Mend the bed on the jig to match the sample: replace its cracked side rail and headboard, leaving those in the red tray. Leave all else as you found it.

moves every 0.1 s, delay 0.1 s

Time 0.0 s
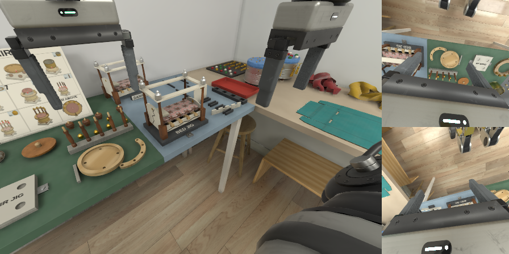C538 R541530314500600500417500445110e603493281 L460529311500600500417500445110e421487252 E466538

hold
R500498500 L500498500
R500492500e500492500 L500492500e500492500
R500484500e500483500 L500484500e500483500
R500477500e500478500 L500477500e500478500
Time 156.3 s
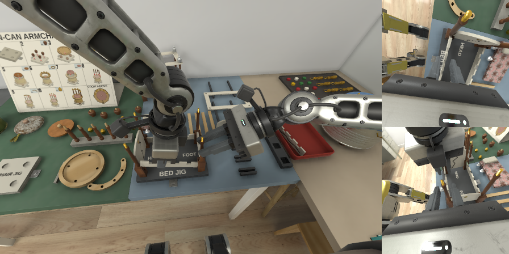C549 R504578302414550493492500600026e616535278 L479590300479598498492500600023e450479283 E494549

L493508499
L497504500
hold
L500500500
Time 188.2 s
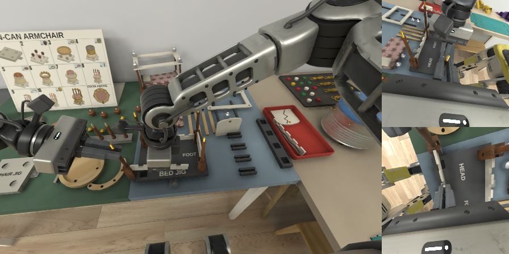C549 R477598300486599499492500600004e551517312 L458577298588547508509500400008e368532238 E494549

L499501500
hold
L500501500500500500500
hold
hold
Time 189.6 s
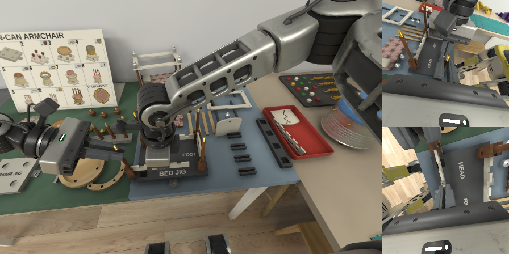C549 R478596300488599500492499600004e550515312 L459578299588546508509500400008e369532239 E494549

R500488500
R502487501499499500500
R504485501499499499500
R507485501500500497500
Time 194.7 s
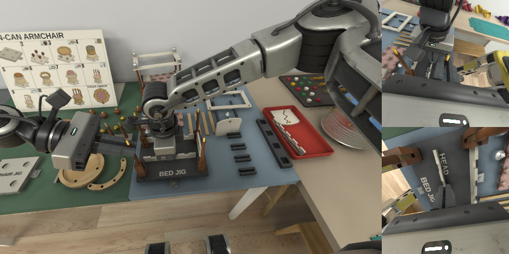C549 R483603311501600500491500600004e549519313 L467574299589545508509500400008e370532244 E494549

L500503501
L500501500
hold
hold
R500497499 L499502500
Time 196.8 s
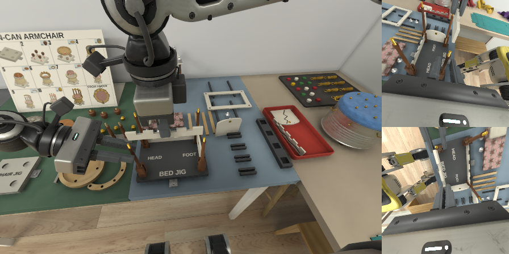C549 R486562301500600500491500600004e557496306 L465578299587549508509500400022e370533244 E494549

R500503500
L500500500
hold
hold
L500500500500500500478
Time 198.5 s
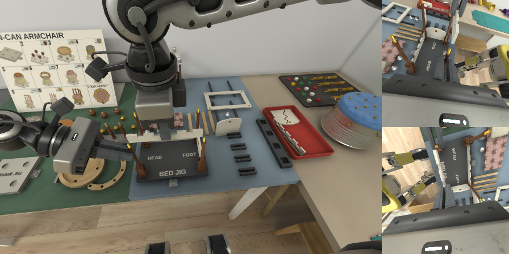C549 R486563301500600500491500600004e557497306 L464579299586550507509500400008e370532244 E494549

R500509500
R500512500500501500500
R500512500
R501512500e498502501
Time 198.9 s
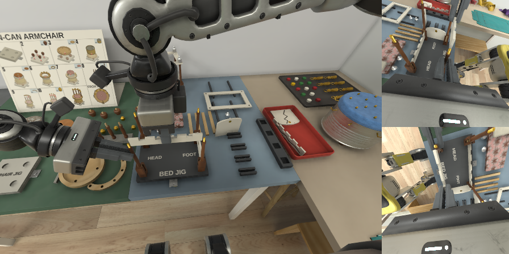C549 R486568301500600500492500600004e556499307 L464579299586550507509500400008e370532244 E494549

R500511500
R500510500 L500501499
R500512500
R499511500
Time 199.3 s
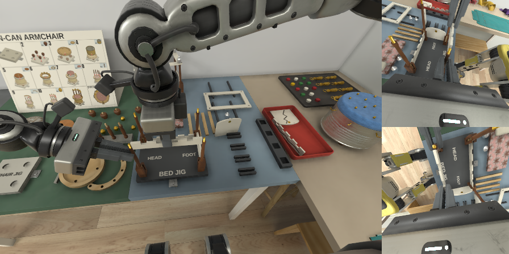C549 R486570301500600500492500600004e556500308 L464579299586550508509500400008e369533244 E494549

hold
hold
R498514500 L496500500
R498519500 L495500500
R499525500 L494499500500500500500
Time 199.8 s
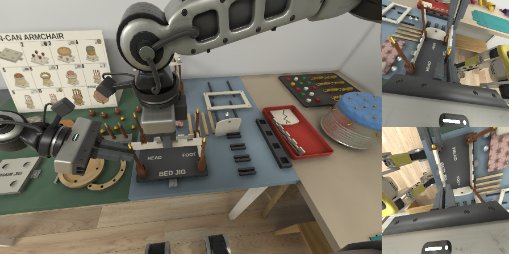C549 R485571301500600500492500600004e555500308 L464579299586550507509500400008e369533244 E494549

R499527500 L493499500
R499529499
R500530499
R500530499
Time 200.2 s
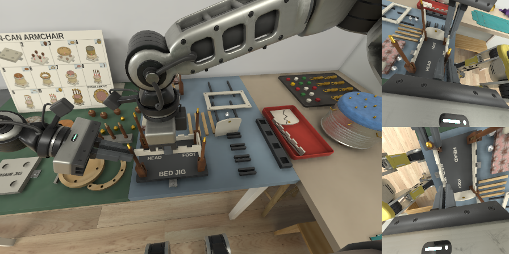C549 R485579301500600501492499600004e554504309 L464579299586550507508500400008e369533244 E494549

R500529499
R500526499
R500522499
R500516499
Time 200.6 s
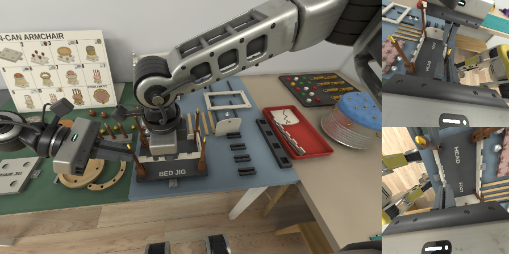C549 R485587301500600501492499600004e553508310 L464579299586550507508500400008e369533244 E494549

hold
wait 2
R500511499
R501513499500499499500
R501514499 L494499501
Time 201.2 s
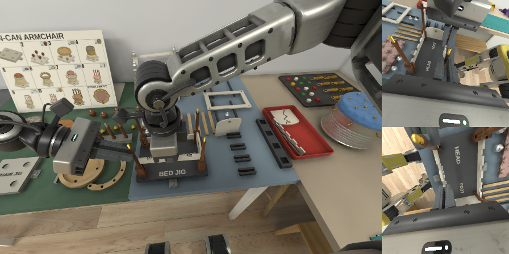C549 R485588301500600501492499600004e552509311 L464579299586550507508500400008e369533244 E494549

R500514499
L493499501
hold
R501510499499500499500
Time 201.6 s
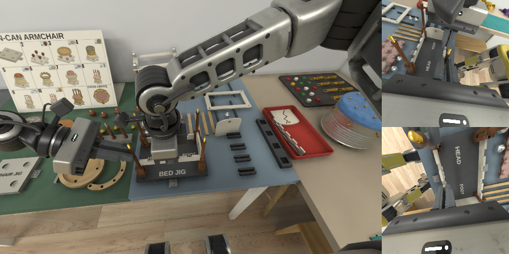C549 R485590301500600501491499600004e552510311 L464579299586550507508500400008e369533244 E494549

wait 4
R501510499
R501511499
R501512499
R501512499
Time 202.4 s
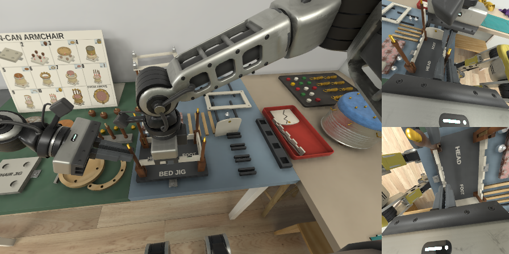C549 R485590301500600501491499600004e552510311 L464579299586550507508500400008e369533244 E494549

R501512499
R501512499499499499500
R501511499
hold
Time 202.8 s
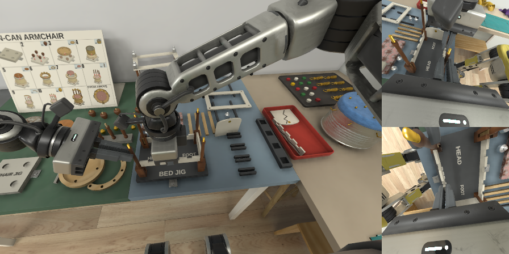C549 R485591301500600501490499600004e551510311 L464579299586550507508500400008e369533244 E494549

hold
R501514499
R501518499
R501521500
R502521500
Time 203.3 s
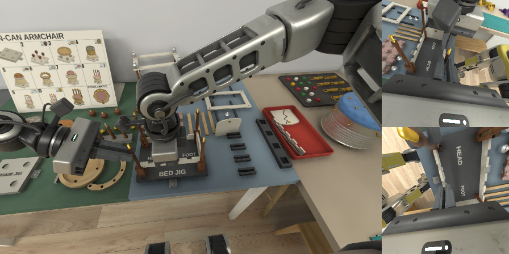C549 R485593301500600501490499600004e551512311 L464579299586550507508500400008e369533243 E494549

R502520500
R501519500500501499500e494507501
R501517499
R501515499
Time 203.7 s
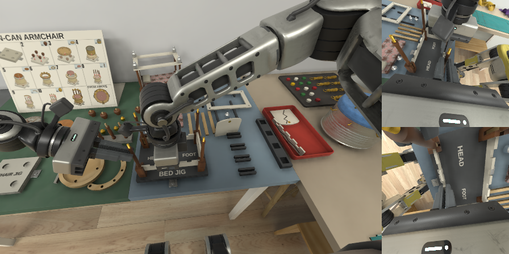C549 R485597301500600501491499600004e550514312 L464579299586550507509500400008e369533243 E494549

R501515500
R501515500
hold
hold
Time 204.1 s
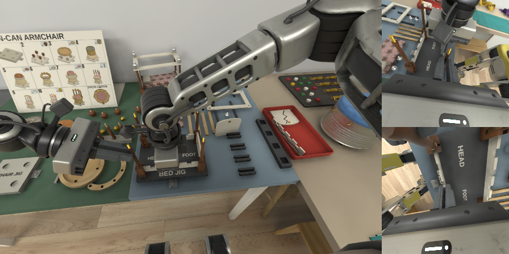C549 R485599301499600501491499600004e550514312 L463579299586550507509500400008e369533244 E494549

hold
R501509500 L498500501
R501505500 L500500501
R501501500 L501501501
R500498500499501500500 L501501501500500500518
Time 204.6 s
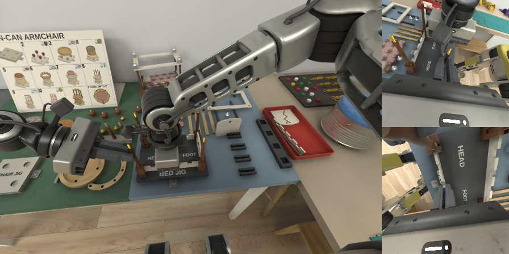C549 R485599301500600501491499600004e550514312 L464579299586550507509500400008e369533244 E494549

R500497500
R500498500500500500500
R500499500 L500500499
L499500499
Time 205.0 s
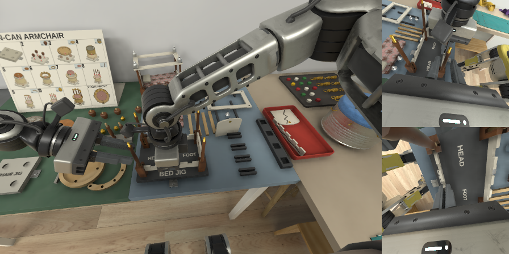C549 R486598301500600500492500600004e551514312 L464579299586550507509500400026e370533244 E494549

R500498500 L495498500
R500497500 L492495499
L490494499
L490494499
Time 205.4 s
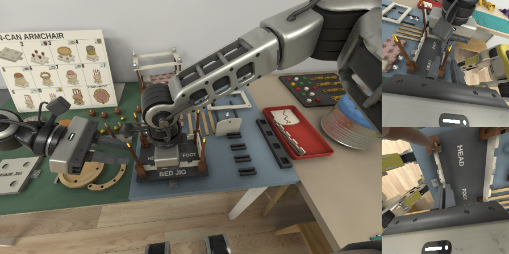C549 R486597301500600500492500600004e551514312 L462578299586550507509500400026e369532242 E494549

hold
L498499500
hold
hold
R500502500 L497499501500500502500
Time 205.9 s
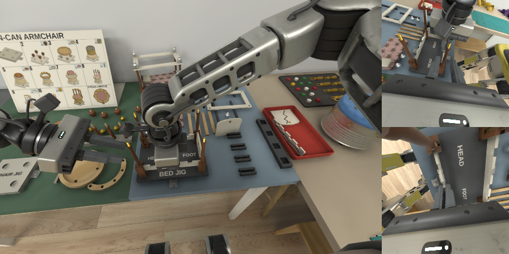C549 R486597301500600500492500600004e551514312 L460576298586550507509500400026e369532239 E494549

R500504500 L492498502500500505500
R500504500 L485495504499500509500
R500503500 L479492506499500513500
R500501500 L475490507499500516500
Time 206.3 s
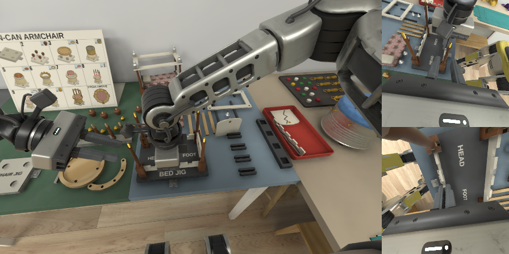C549 R486599301500600500492500600004e551514312 L456575299582556507509500400026e369530239 E494549

R500498500 L473490508498500517500
L473490508498500516500
L476491506498500515500
Re501500500 L483493504499500511500e501492505
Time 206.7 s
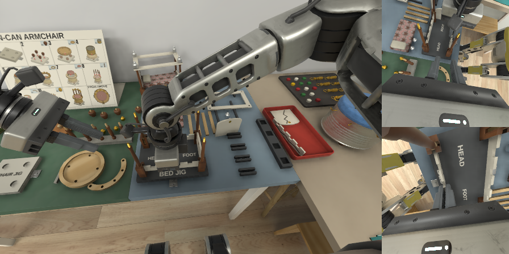C549 R485598301500600500492500600004e551514312 L444570303566575506509500400026e369527239 E494549

L490496503499500507500
L495499501
L499500500
L500500500
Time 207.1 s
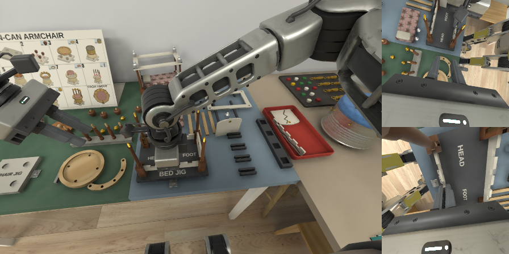C549 R485598301500600500492500600004e551514312 L439568304557582505509500400026e369525241 E494549

hold
hold
R500502500 L499500502500500502500
R500503500500500500518 L496499505500500504507
L493497510500500507500
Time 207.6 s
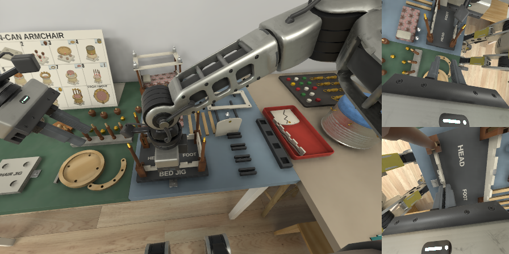C549 R486599301500600500492500600004e551514312 L439568305555583505509500400026e369525241 E494549

R500500500 L489496514499500511507
R500494500 L487495517498500514500
R500486500 L485494519498500515507
R500474500 L484494520499500516500
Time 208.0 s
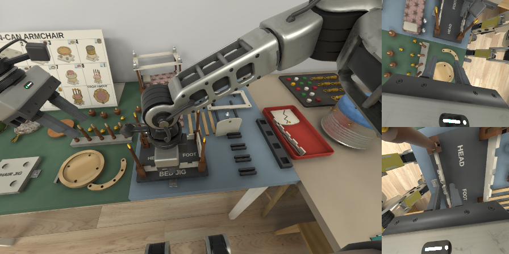C549 R485597301500600500492500600022e551514312 L434566311540591503509500400047e371522248 E494549

R500462501 L483494520499500516506
R503454502 L484493520498500516500
R508451505 L484493520498500516506
R517455512e525477491 L486494518499500515500e513485519
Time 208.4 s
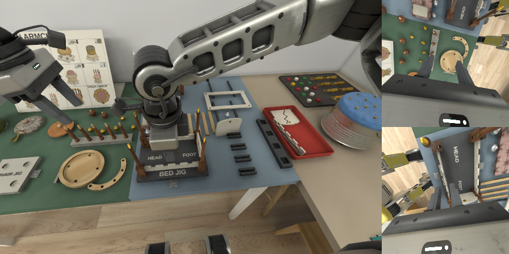C549 R486580301500600500492500600022e555506310 L427563320517598501509500400059e376517259 E494549

R527462519 L488494515499500512500
R534472524 L491495510499500509500
R539483528 L494498506500500505500
R541493531 L497499503500500502500
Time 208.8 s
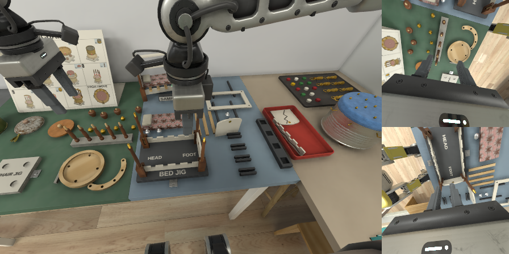C549 R499565310499600500491500600022e568499306 L422561326501600500509500400059e381512267 E494549

R541501533 L499500501500500501500
R539509534500498499500
R536516534500496499500
R531524534500494500500e517515497
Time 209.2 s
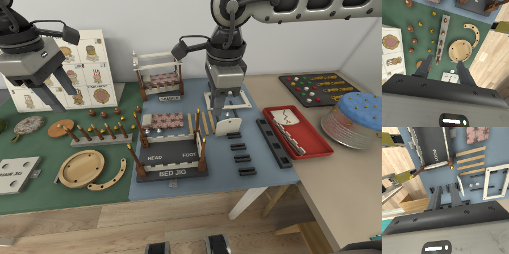C549 R517566324500600500489500599022e584504302 L422561327500600500509500400059e381512267 E494549

R527530532501493500500
R519534524501494499500
R512536516500496500500 L500500500
R505528508500498500500
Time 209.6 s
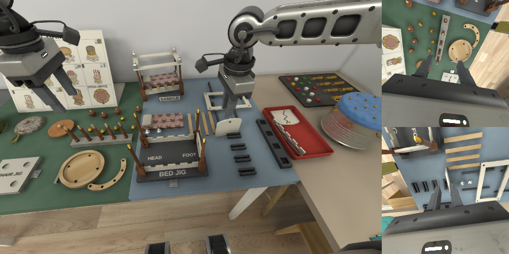C549 R527580336500600500481500598022e589511301 L422561327500600500509500400059e381512267 E494549

R501518502
R499508500
hold
R500500500
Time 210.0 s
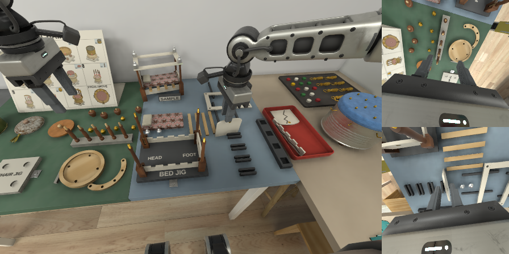C549 R528587337500600500480500598022e589516303 L422561327500600500509500400059e381512267 E494549

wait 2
R500504500
R500509500
R500515500
R499519500
R499516499
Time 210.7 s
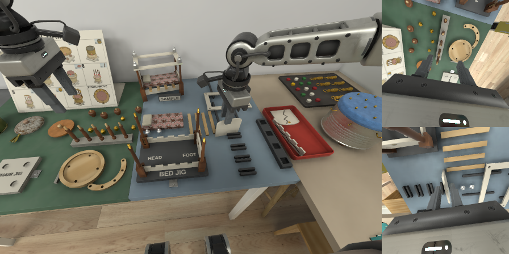C549 R528591337500600500480500598022e589518303 L422561327500600500509500400059e381512267 E494549

R500511499
R500505500
R500502500
hold
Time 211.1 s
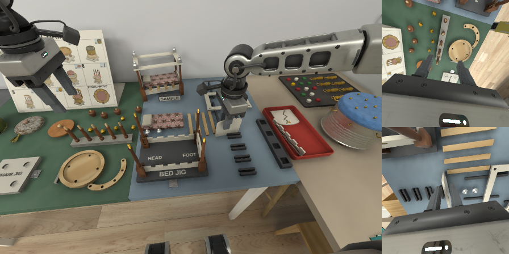C549 R528596337500600500480500598022e588520304 L422561327500600500509500400059e381512267 E494549

R500500500500500500478
hold
hold
hold
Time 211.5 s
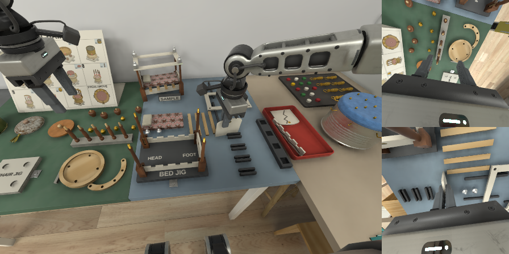C549 R528596337500600500480500598004e588520304 L422561327500600500509500400059e381512267 E494549

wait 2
R500494500
R500487500
R500475500e503486496
R500463500e503482495
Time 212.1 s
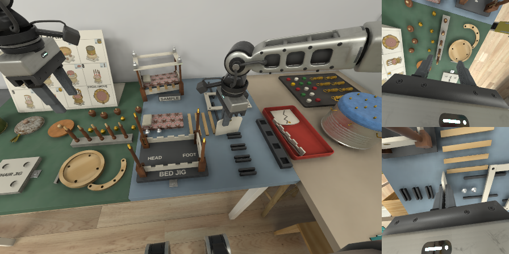C549 R528593337500600500480500598004e588519303 L422561327500600500509500400059e381512267 E494549

R500454500e502478494
R500450500
R499449500
R497450499500502500500
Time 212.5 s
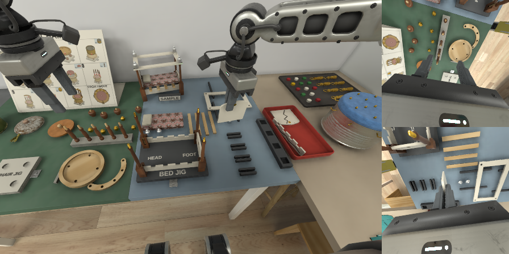C549 R528574337500600500479500598004e589510301 L422561327500600500509500400059e381512267 E494549

R489454496500509500500
R479459492500516500500
R467470488500524499500e473477503
R458482486500531500500e466478505
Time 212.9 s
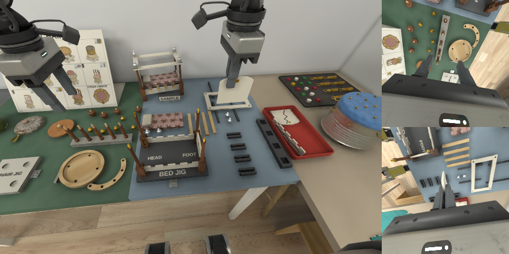C549 R523554335500600500492500600004e586501300 L422561327500600500509500400059e381512267 E494549

R453493484500535500500 L500500500
R452498483500537500500
R451500484500537501500
R451500484500537501500
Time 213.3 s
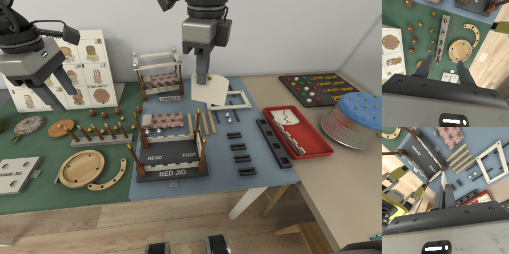C549 R503549329501600500542500591004e570493302 L422561327500600500509500400059e381512267 E494549

R451501483500537500500
R452500483500537500500e455488493
R452500484501537501500
R454500484501535501500
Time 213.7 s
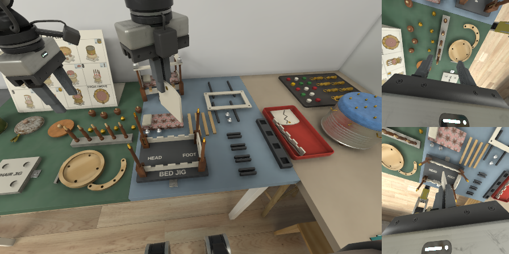C549 R482549322501600500583500555004e550488302 L422561326500600500509500400059e381512267 E494549

R462501486500529500500
R471502490500522500500
R484506495500513501500
R494509498500506501500
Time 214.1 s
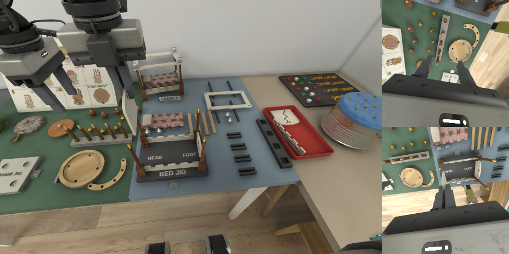C549 R465550316501600500599499514004e534487298 L422561327500600500509500400059e381512267 E494549

R499507499
hold
hold
hold
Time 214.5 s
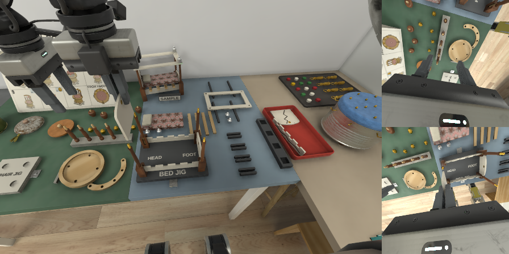C549 R463552315500600500600500509004e532488298 L422561327500600500509500400059e381512267 E494549

R500504501
R500509501500501500500
R500512500
R500512500
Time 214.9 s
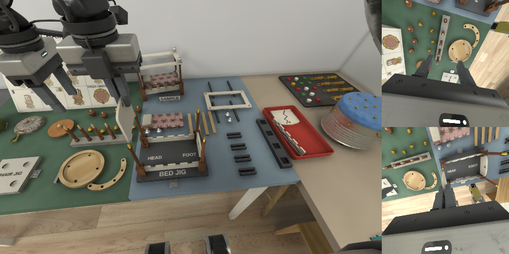C549 R463555316500600500600500508004e532488298 L422561327500600500509500400059e381512267 E494549

R500511500
R500511500
R501510500
R500509500
